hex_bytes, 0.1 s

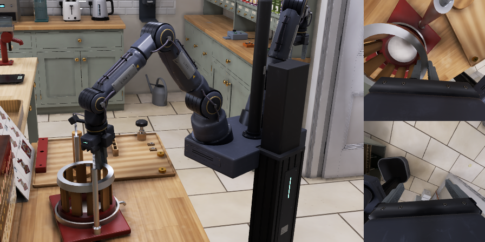R 578 538 2308, 0 100 0, 73 0 68, 110. L -241 686 1390, 6 99 10, 51 -12 85, 16. Base. Camera 1704, 1 36 93, 100 -3 0

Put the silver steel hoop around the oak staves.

800800800800800800000800800800800800800FF6800800800
